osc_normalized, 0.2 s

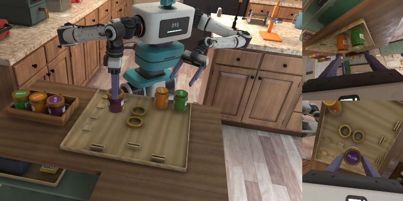R 345 -469 1056, 2 1 -100, 84 -55 1, 71. L 385 -132 1045, 30 -83 -47, 94 34 0, 95. Base. Camera 1176 -938 1636, -66 52 -54, 58 81 8

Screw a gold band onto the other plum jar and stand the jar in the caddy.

[0.029, 0.184, 0.065, -0.003, -0.037, 0.508, 0.02, 0.000, 0.000, 0.000, 0.000, 0.000, 0.000, -0.48, 0.000, 0.000, 0.000]
